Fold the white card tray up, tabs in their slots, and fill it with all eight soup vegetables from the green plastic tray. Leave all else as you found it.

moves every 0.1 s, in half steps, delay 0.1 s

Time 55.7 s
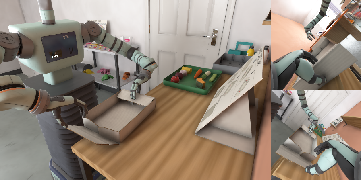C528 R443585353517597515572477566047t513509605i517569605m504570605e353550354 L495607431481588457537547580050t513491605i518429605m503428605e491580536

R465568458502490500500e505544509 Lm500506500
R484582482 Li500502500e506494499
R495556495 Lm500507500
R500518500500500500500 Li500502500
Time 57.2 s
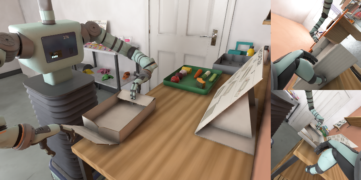C528 R437600345517597518568475569047t513509605i517569605m504570605e354558356 L495607431481588457537547580048t513491605i518430605m503429606e492579536

L498480500m501509499
L498472502
R498496504 L500472504i500499500
L498496504m500502499
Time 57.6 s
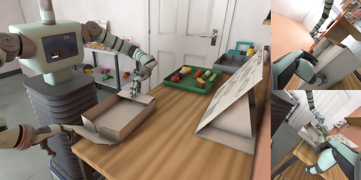C528 R438601345517597518568476569047t513509605i517569605m504570605e354558356 L496602430481589458537546581046t513493605i518432605m504436605e494576536

L496520502t500498500m500500499
L500532502m500499500
L502532504t500498500m500499500
L502520504m499499501
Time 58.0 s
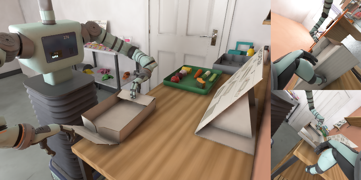C528 R437600345517597518568476569047t513509605i517569605m504570605e354558356 L496607431481589458537546580046t513491605i518431605m504433604e492579536

Lm499499501
Lt500501500
hold
R502500504 Lm500501500
R512510518
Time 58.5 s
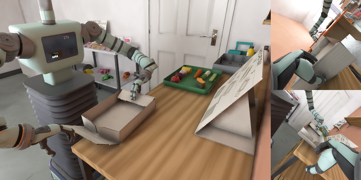C528 R438601345517597518568475569047t513509605i517569605m504570605e354558356 L496608431481589458537546580048t513491605i518430605m503430605e492579536

R522516531
R525496539
R527470544500498498500
R529458546
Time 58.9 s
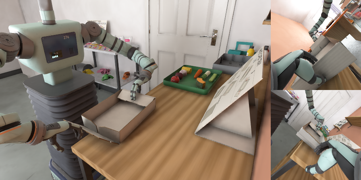C528 R443600353517597518567475570047t513509605i517569605m504569605e356559356 L496608431481589458537546580048t513491605i518430605m503430605e492579536

R529458548502500498500m499500500
R532466552
R537474557
R537482559m500501501
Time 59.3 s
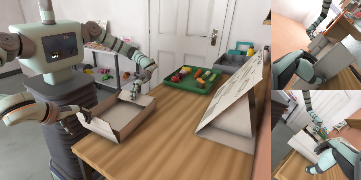C528 R450593364518597519567474570047t513509605i517569605m503569605e359558356 L496608431481589458537546580049t513491605i518430605m503430605e492579536

R535486557502500498500
R531494546507500493500
R524502539514500486500
R518516532516500484500m501503500e505536513 Lt500499500
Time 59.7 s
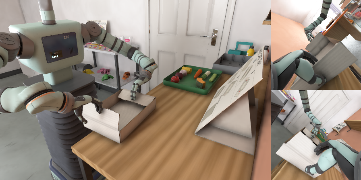C528 R458592375523594524566467568046t513509605i517567605m503568606e363561357 L496608431481589458537546581050t512493605i518430605m503430605e492579536

R515528528516500484500
R514536522514500486500i501505501 Lt501496500i500502500
R510540517509500489500i501505501 Lt501492500i500504500m500502500
R507538513505500495500i501505501m500500499
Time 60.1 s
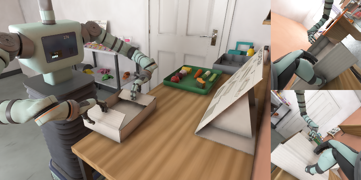C528 R461599380532589533561454564047t513509605i518568605m504571606e363570361 L496608431481589458537546581049t512493605i518431605m503430605e492579536

R503536508m500499500 Lt501492500m500503500
R500530504498500502500i500503500
R498524500496500503500m500499500
R496522500i499499499 Lt501494500
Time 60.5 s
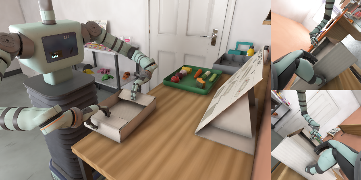C528 R462605380532589533562454564049t513509605i518572606m504571605e364574362 L496608431481589458537546581048t512492605i518431606m503430605e492579536

R496522498i500498499m499498500 Lt501495500i500502500m500502500
R496514498i500498500 Lt501496500
Li500501500
R498504500 Lt501497500
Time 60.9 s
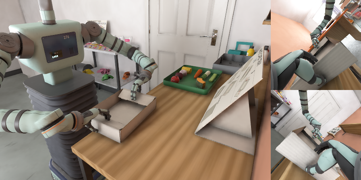C528 R461608380532589533561454564049t513509605i518571605m503571605e364575363 L496608431481589458537546581049t512492605i518431606m503430605e492579536

Rm500497501
Rt500498500i500501500m500499501 L498500500502500500500t501497500m500501500
R496504498493500507500 L500502504508500497500t500499500i500501500
R496508500486500514500 L501506506515500492500t500501500i500499500m500499500
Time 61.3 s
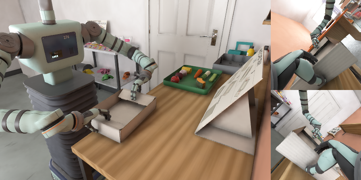C528 R461608380531590532562456565051t513508605i518571606m503572606e364575363 L496608431482590460538543582049t512492605i518431606m503429605e493578536

R498508500484500516500 L501506508519500490500i500499500m500499500
R498508500484500516500 L501508510521500490500t500501500
R496512500480500520500 L501514508525500489500
R496518498475500525500m500497500 L501516506532500488500
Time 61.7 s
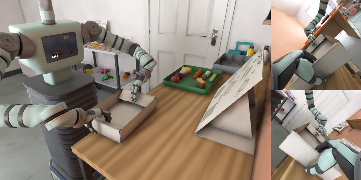C528 R461611380519596520567472569052t513508605i518572606m503573606e367570361 L497611433489596475540527587052t512493605i518428605m503427605e496572534

R495514493473500527500 L503514506534500484500m500502500
R493508491473500527500 L505508509534500484500i500502500m500503500
R490500485475502523500 L508500513532500486500
R486492480479502522500m501497500 L512492520528500487500i500502500
